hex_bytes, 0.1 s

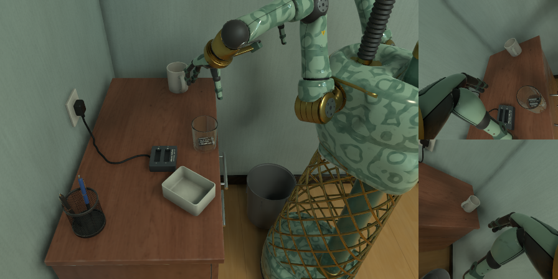R 183 436 946, 0 100 0, -72 0 69, 81, tips 13 -10 103, 18 89 104, 3 90 105. L -8 464 708, 0 100 0, 72 0 -70, 81, tips 13 10 103, 18 -89 104, 3 -89 105. Camera 729, 0 67 74, 100 -1 0

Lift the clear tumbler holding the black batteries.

800800800800800800000800800800800800800800800800800800800800800800000800800800800800800800800800
